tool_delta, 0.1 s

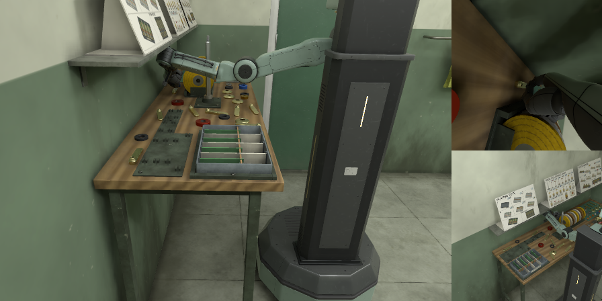R -204 355 1528, 61 59 53, -70 8 71, 0, tips 41 93 113, 37 132 145, 7 48 78, -14 45 71. Base. Camera 407, 1 43 90, 100 -2 0

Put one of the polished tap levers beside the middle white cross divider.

R505499504501501500500t501499500m500500500r500499501 B500500500
